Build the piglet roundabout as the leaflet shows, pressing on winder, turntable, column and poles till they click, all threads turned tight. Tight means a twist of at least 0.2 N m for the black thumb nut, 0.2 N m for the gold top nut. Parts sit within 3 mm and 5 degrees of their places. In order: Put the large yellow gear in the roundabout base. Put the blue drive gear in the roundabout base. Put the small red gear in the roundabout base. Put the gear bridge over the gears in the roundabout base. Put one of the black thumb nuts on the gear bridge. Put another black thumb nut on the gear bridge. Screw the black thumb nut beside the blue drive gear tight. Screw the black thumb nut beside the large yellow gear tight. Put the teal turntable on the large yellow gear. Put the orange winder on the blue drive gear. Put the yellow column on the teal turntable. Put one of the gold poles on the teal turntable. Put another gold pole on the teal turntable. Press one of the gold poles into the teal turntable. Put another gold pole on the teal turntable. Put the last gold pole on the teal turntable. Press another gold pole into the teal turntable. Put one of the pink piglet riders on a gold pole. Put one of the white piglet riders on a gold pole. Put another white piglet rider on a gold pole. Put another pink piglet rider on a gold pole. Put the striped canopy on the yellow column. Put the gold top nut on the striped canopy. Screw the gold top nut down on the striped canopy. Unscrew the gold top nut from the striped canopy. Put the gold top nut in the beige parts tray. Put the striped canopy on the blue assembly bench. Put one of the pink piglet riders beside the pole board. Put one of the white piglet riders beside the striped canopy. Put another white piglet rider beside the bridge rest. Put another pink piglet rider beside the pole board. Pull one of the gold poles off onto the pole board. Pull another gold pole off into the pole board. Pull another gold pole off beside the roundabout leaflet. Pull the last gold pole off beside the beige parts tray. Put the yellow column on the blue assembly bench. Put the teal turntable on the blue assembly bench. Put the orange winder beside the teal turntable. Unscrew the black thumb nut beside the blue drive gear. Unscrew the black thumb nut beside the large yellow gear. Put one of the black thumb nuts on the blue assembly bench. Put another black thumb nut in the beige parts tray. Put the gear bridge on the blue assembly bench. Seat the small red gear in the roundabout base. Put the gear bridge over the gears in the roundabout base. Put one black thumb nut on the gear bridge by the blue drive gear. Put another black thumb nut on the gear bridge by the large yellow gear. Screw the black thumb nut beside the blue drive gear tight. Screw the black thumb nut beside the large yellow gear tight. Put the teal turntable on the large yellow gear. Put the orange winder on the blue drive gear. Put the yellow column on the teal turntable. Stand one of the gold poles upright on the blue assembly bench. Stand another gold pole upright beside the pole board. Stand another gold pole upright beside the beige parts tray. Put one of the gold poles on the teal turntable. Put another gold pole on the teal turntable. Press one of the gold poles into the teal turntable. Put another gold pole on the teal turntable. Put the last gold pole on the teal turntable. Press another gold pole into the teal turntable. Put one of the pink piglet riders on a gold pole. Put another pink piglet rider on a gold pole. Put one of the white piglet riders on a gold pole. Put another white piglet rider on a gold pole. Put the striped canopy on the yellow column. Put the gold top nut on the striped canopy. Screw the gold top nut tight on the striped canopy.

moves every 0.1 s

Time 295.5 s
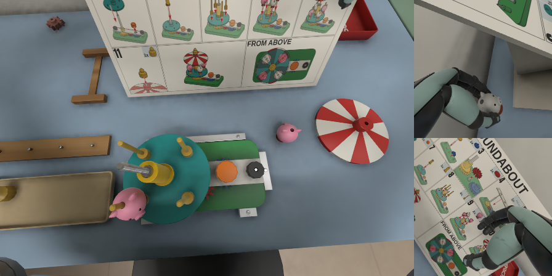C573 R536526305500600500471500596047t513510605i520569606m506569606e610508262 L449546340500600501430501429028t513483605i520443606m505443606e388531272 E501546

hold
hold
L500498499
hold
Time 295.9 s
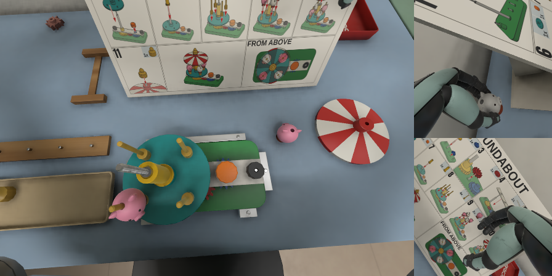C573 R536526305500600500471500596047t513510605i520569606m506569606e610508262 L449545338500600500430500429028t513483605i520443606m505443606e388530272 E501546

B499496506
B496489517
B493482529
B491475541
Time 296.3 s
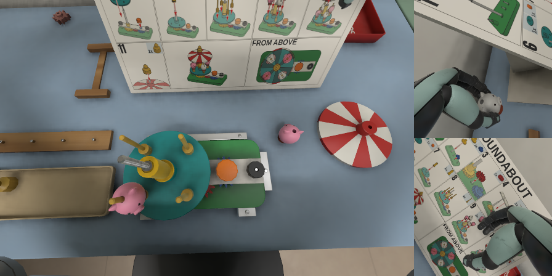C573 R536526305500600500471500596047t513510605i520569606m506569606e611507262 L449545338500600500430500429028t513483605i520443606m505443606e388530271 E501546

B489468551
B487463559
B485458566
B485455572
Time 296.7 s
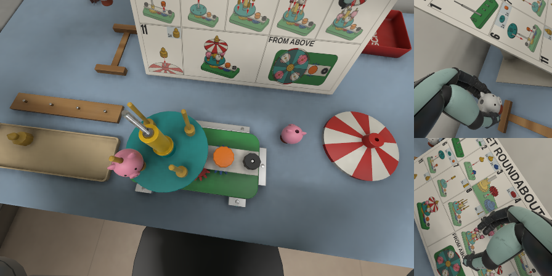C573 R536526305500600500471500596047t513510605i520569606m506569606e611508262 L449545338500600500430500429028t513483605i520443606m505443606e388530272 E501546

B485453575
B484452576
B484453575
B485455571
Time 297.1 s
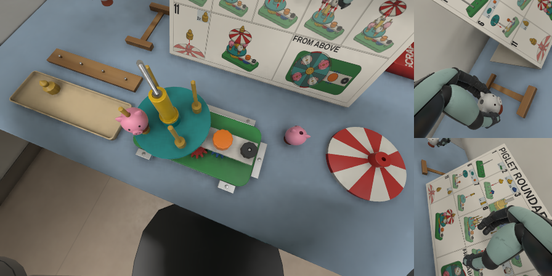C573 R536526305500600500471500596047t513510605i520569606m506569606e610508263 L449545338500600500430500429028t513483605i520443606m505443606e388530272 E501546

B486458566
B487463559
B489468551
B491475541
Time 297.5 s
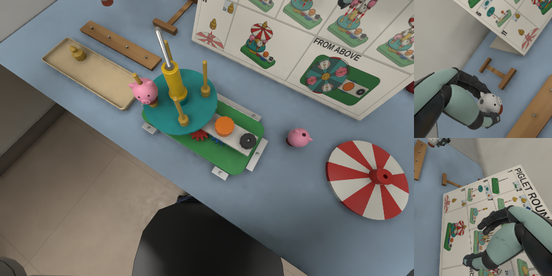C573 R536526305500600500471500596047t513510605i520569606m506569606e610508263 L449545339500600500430500429028t513483605i520443606m505443606e388530272 E501546

B493482530
B496489517
hold
R498500502 B505505490
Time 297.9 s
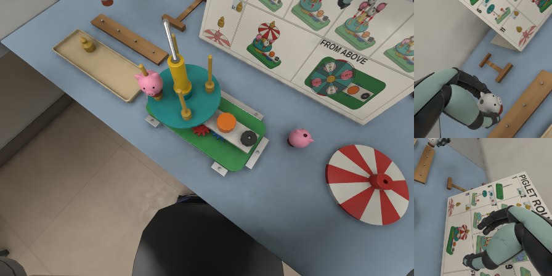C573 R536527305500600500471500596047t513510605i520569606m506569606e610508263 L449545339500600500430500429028t513483605i520443606m505443606e388530272 E501546

B507508484
R500499499 L500499500
hold
hold
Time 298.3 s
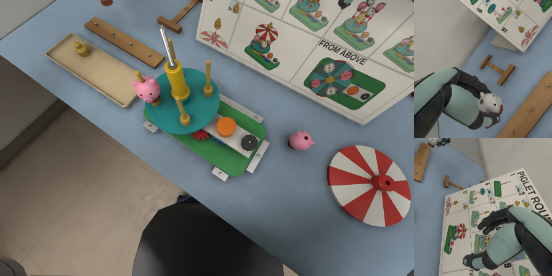C573 R536526305500600500471500596047t513510605i520569606m506569606e611507262 L449545338500600500430500429028t513483605i520443606m505443606e388530271 E501546

L502498499
hold
hold
R500499499
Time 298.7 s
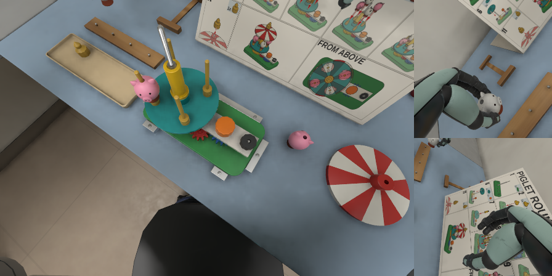C573 R536526305500600500471500596047t513510605i520569606m506569606e610508262 L449545338500600500430500429028t513483605i520443606m505443606e388530272 E501546

hold
hold
hold
hold
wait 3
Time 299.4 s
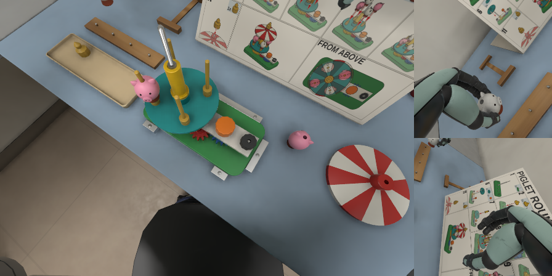C573 R536527305500600500471500596047t513510605i520569606m506569606e610508262 L449545338500600500430500429028t513483605i520443606m505443606e388530272 E501546

L512492486500506500500
L524486472500512500500
L530483466500515500500
L532483464500517500500
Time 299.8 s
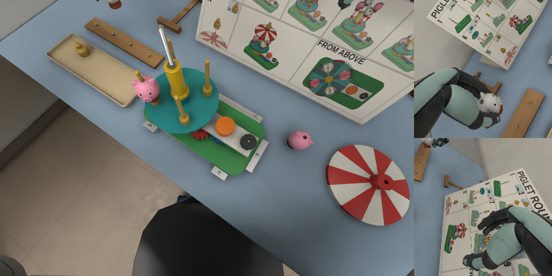C573 R536526305500600500471500596047t513510605i520569606m506569606e610508262 L459539327500600501418500443028t513483605i520443606m505443606e389528272 E501546

L532483463500517500500
L532482463499517499500
L532482463499517499500
L533482463499517500500
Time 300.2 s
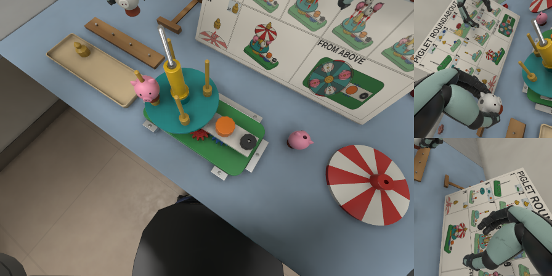C573 R536527305500600500471500596047t513510605i520569606m506569606e610508262 L473532311500600501406500465028t513483605i520443606m505443606e393525276 E501546

L533482462499517500500
L531484464499516499500
L524493472499513499500
L516501481500509500500
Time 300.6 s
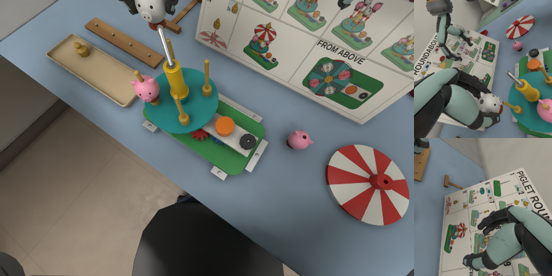C573 R536527305500600500471500596047t513510605i520569606m506569606e610508262 L485528298500600500401500486028t513483605i520443606m505443606e400521280 E501546

L508502490
L502499496
L500498498
hold
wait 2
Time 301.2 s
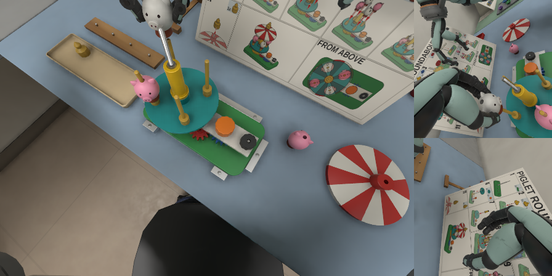C573 R536527305500600500471500596047t513510605i520569606m506569606e610508262 L486529296500600500401500488028t513483605i520443606m505443606e402521281 E501546

L501502499499500499500
L501504500498500499500
L501504500
L500504499
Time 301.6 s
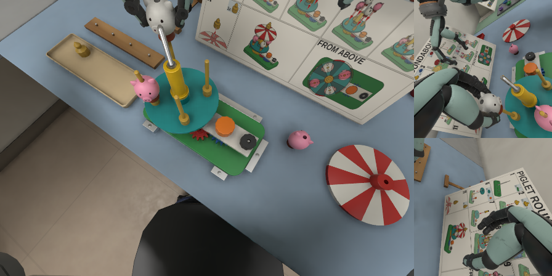C573 R536527305500600500471500596047t513510605i520569606m506569606e610508262 L487531297501600499401501488028t513483605i520443606m505443606e402523281 E501546

L500504499
L500503499
hold
hold
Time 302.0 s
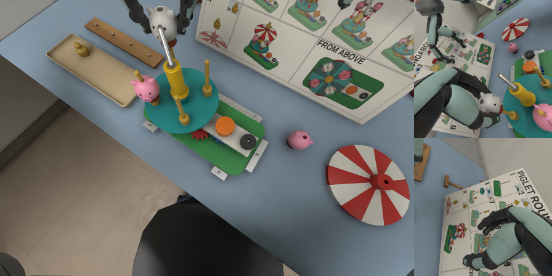C573 R536527305500600500471500596047t513510605i520569606m506569606e610508262 L487532297501600499401501488028t513483605i520443606m505443606e401524281 E501546

hold
L500510499
L500522499
L499526499
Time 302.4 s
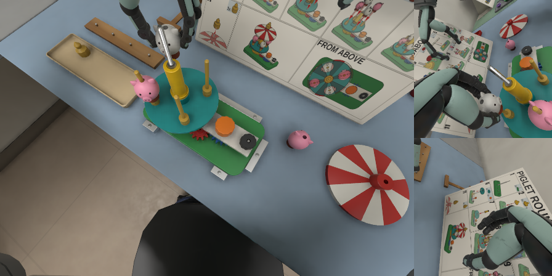C573 R536527305500600500471500596047t513510605i520569606m506569606e610508262 L487539297501600499401501488028t513483605i520443606m505443606e400527281 E501546

L499523499t500490498
L500516499
L500509499
L500504498
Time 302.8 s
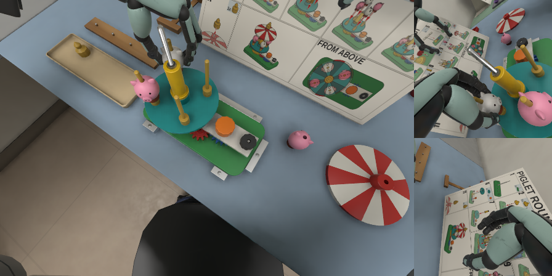C573 R536526305500600500471500596047t513510605i520569606m506569606e610508262 L487546296501600499401501488028t512483604i520443606m505443606e399532281 E501546

hold
hold
Lt501492499i500504499m500503499
Lt500497500i500501500m500501500
Lt500501500i500499500m500499500
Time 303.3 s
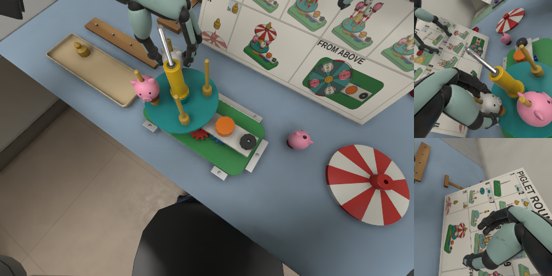C573 R536527305500600500471500596047t513510605i520569606m506569606e610508262 L487546296501600499401501488028t512484605i520443606m505443606e399532281 E501546

Lt500501500i500498500m500499500
Lt500502500i500498500m500498500
Lt500502500i500497500m500497500
L500498499t500505500i499493500m500493500
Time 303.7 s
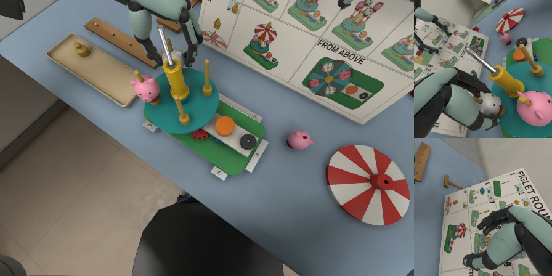C573 R536527305500600500471500596047t513510605i520569606m506569606e610508262 L487546296501600499401501488033t512486605i520441606m505441606e399533281 E501546

Lt501507500i499490500m500490500
Lt501504500
Lt501501500
hold
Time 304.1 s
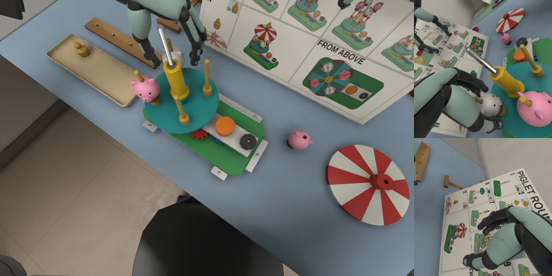C573 R536527305500600500471500596047t513510605i520569606m506569606e610508262 L487546296501600499401501488047t513490605i519431606m505431606e399532281 E501546

hold
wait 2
L500498499500498500500
L500498499500486500500i500501500
L499498500500473500500
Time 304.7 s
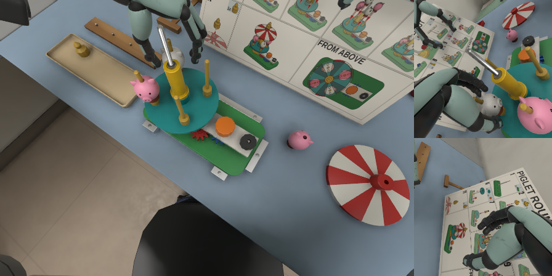C573 R536527305500600500471500596047t513510605i520569606m506569606e610508262 L487546297501600498404500473047t513490605i519431606m505431606e398531280 E501546

L499498499500467499500e494486494
L500498499500468499500
L500498499500480500500
hold
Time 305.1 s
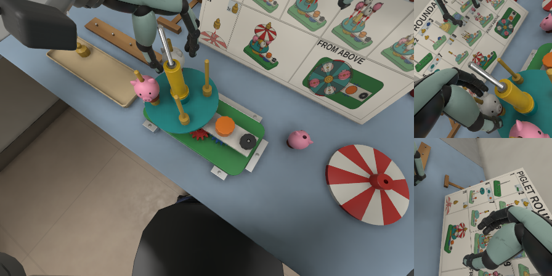C573 R536527305500600500471500596047t513510605i520569606m506569606e610508262 L487546297502600499420501440046t513490605i519432606m505431606e396524278 E501546

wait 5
L500499499
hold
hold
hold
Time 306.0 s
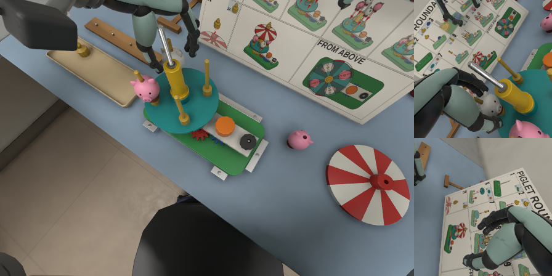C573 R536527305500600500471500596047t513510605i520569606m506569606e610508262 L487546297502600499420501440046t513490605i519432606m505431606e396524278 E501546

L499498497501500501500t500495500i501505500m500506500
L498498497502500502500
Lt500495500i500505500m500506500
L499499498500503500500t500496500i500507500m500506500
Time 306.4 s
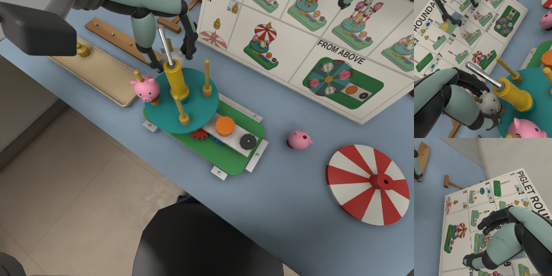C573 R536526305500600500471500596047t513510605i520569606m506569606e610508262 L486546296500600500420500441036t513486605i520437606m505437606e396523278 E501546

L500499498500516500500t500496500i500508500m500506500
L500499499500529500500t500496500i500507500m500506500
L499499500500535500500t500495500i500508499m500506499
L499499500500537500500t500498499i500503499m500502499e511524510
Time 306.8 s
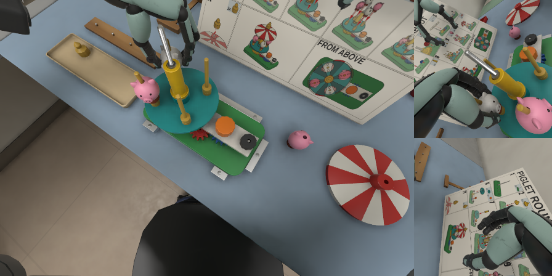C573 R536527305500600500471500596047t513510605i520569606m506569606e610508262 L486546296500600500402500480028t513484605i521444606m505442606e397529279 E501546

L500499499500537500500t500494499i499504499m500503499
L500499499500537500500t500490498i499504499m500504498
L500498499500537500500
L500498499500534500500t500490498i499506498
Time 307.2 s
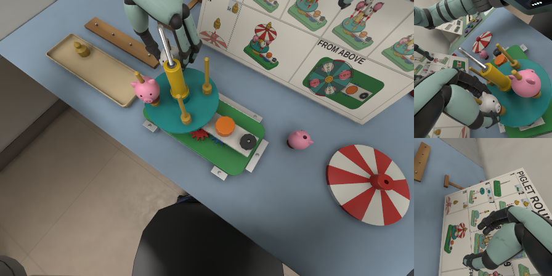C573 R536526305500600500471500596047t513510605i520569606m506569606e610508262 L486546296501600500407501536027t513483604i520444606m506442605e404536284 E501546

L500499500501521500500m500505499
L500499500501507501500
L500499499500501501500
hold
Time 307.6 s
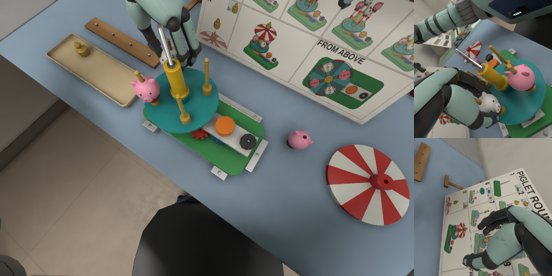C573 R536526305500600500471500596047t513510605i520569606m506569606e610508262 L486546296501600500412501547027t513483604i520444605m506442606e407536286 E501546

R502496500t500498500i500502500m500502500 Lt500493499i499504499m500504499
R514485502501498500500 Lt500498500i500501500m500501500
R526473504502497501500 L500498499t500501500i500499500m500499500
R535466505502496501500 Lt500501500i500499500m500498500
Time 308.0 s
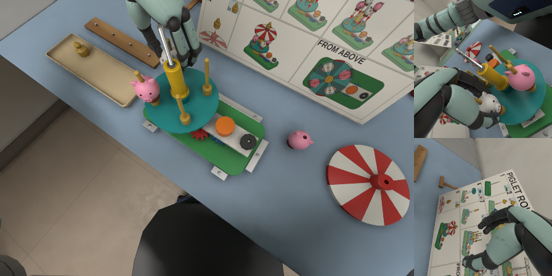C573 R544519307499600502468498595050t513508605i520570606m506571606e613508259 L486546296501600500412501547029t513484605i520443606m506441606e407536286 E501546

R538462506502496501500 L500496499t500502500i500498500m500498500
R538461507503496501500 L499486499t500502500i500497500m500497500
R538461507503496500500 L499475499t500505500i500493500m500493500
R538461506503496500500 L500471499t500507500i500490500m500491500
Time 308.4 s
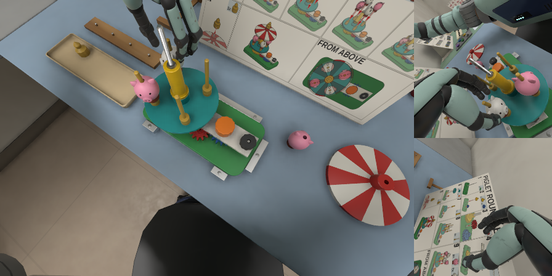C573 R561502310497600505462494592050t513508605i520570606m506571606e617506252 L486539296501600500412501547038t513487605i520438606m506436606e408532286 E501546

R538463506503496500500 L500473499t500504500m500493499
R540465508503496500500 L499483499
R542471509503496500500 L499493499
R544488511504496498500
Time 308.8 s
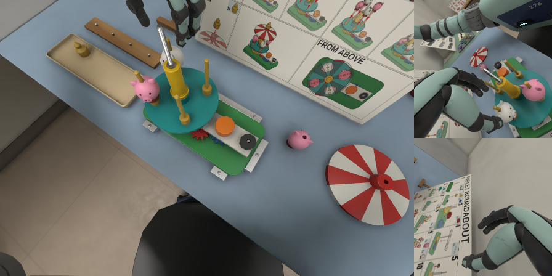C573 R580489314495599509455490589050t513508605i520570606m506571606e617504251 L486533296501600500412501547046t513491604i521432606m506431605e409527286 E501546

R546505513504496497500
R546516514504496496500
R544523513505497496500
R538531509506496496500
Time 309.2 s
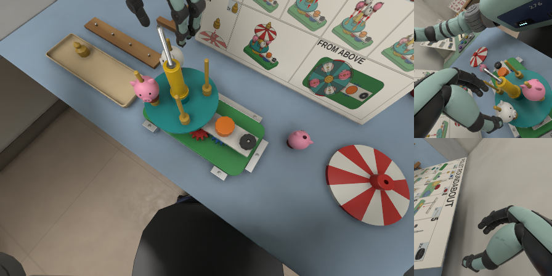C573 R600498320499599516449486585050t513508605i520570606m506571606e621510247 L486533296501600500412501547047t513491604i521432606m506431605e409526286 E501546

R532539506507495497500
R524544502509495498500
R516548499509494499500
R508550502508494500500
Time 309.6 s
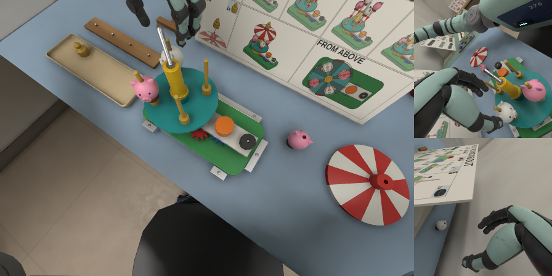C573 R609519323500596528442477578050t513508605i520570606m506571606e628514230 L486533296501600500412501547047t513491604i521432606m506431605e409527286 E501546

R501549508507495502500
R490546516504496504500
R481541524502497505500
R475538528500498505500
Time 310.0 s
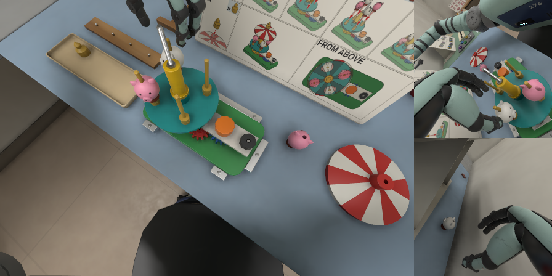C573 R605539331493594533439470573050t513508605i520570606m506571606e629515228 L486533296501600500412501547047t513491604i521432606m506431605e409527286 E501546

R472535529499498505500
R469531527499498506500e496524535
R467526524498499508500
R470516516497501508500
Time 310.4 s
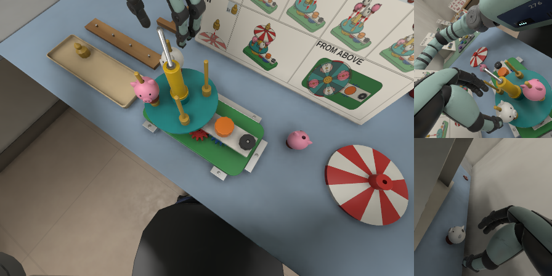C573 R592553343483594529441466574050t513508605i520570606m506571606e628525241 L486534296500600500412500547047t513491604i521432606m506431605e409527286 E501546

R475510507497502506500
R485503502498501503500
hold
R499498499
hold
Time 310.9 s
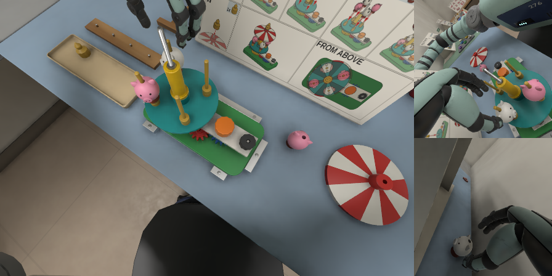C573 R587555344480594527444466575050t513508605i520570606m506571606e627527245 L486534296500600500412501547047t513491604i521432606m506431605e409527286 E501546

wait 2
R498498498
L498499499
R499498499
hold
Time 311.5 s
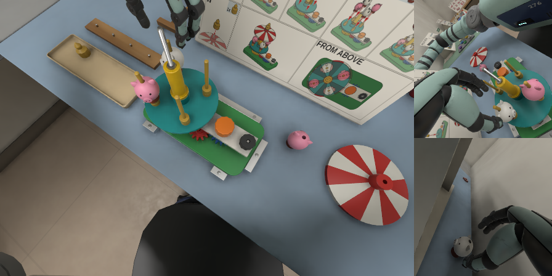C573 R587555344480594527444466575050t513508605i520570606m506571606e627527245 L486534296501600500412501547047t513491604i521432606m506431605e409527286 E501546

hold
R496505502
R493512504
R493516505
